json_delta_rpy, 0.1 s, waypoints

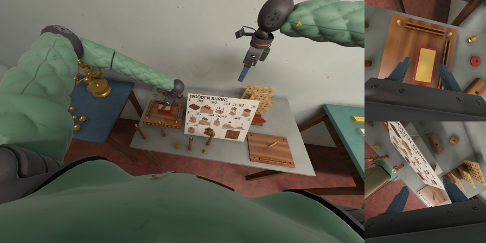R 640 -193 1230, 0 1 -100, 92 -38 -1, 79. L 666 228 895, -1 50 -87, 100 -1 -2, 68. Base. Head 9 59. Camera 134 9 1590, 51 8 -86, 16 -99 0

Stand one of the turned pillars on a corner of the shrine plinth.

{"right": {"position": {"x": -0.8, "y": 0.8, "z": 0.6}, "rotation": {"roll": -0.7, "pitch": -0.2, "yaw": 0.0}}, "left": {"position": {"x": -42.7, "y": -5.4, "z": 60.9}, "rotation": {"roll": -7.6, "pitch": 1.7, "yaw": -4.9}, "grip": 0.57}, "head": {"pan": 0.0, "tilt": -0.3}}
